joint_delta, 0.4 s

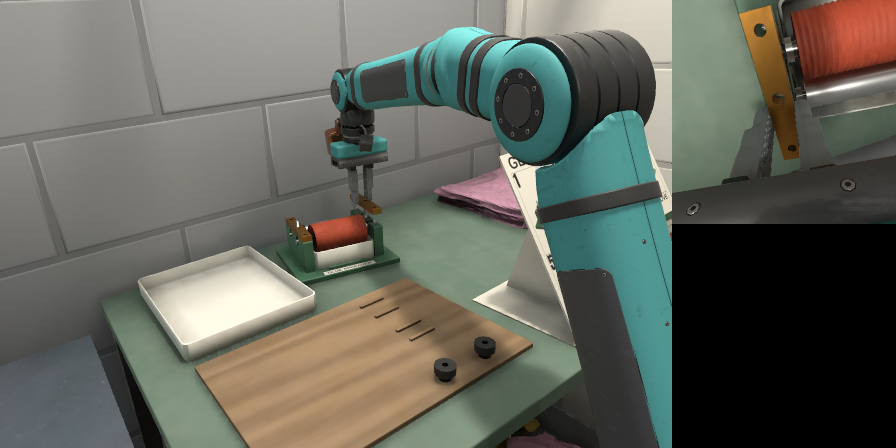R joints 19 20 77 0 82 -1, 819 -264 924, 0 0 -100, 31 95 0, 20. Base. Camera 59 404 1256, 74 -57 -36, -64 -77 -8

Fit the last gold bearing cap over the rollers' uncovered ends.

R500502521500477500480 B500500500
